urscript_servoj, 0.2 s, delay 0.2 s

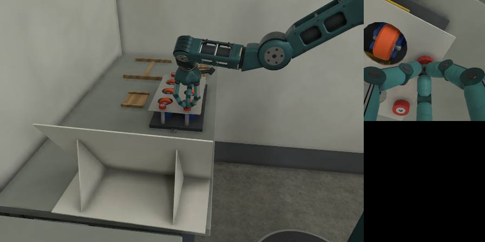R joints -37 44 49 -39 -88 -95, 545 262 112, 0 2 -100, -67 74 1, 7, tips 0 -13 152, 10 6 151, -10 6 151. Torso joints 811. Base. Camera -176 830 632, 67 -50 -55, -60 -80 1
servoj([-0.6396, 0.7665, 0.8517, -0.6837, -1.5429, -1.6655])
rq_move(242)
set_thumb([0.000, -0.013, 0.152])
set_index([0.010, 0.006, 0.151])
set_middle([-0.010, 0.006, 0.151])
set_torso([0.811])
set_base([0.000, 0.000, 0.0000])

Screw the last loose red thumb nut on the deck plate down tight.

servoj([-0.6353, 0.6686, 1.0716, -0.6450, -1.4784, -1.9504])
rq_move(238)
set_thumb([0.000, -0.013, 0.153])
set_index([0.012, 0.007, 0.153])
set_middle([-0.012, 0.007, 0.154])
set_base([0.000, 0.000, 0.0001])
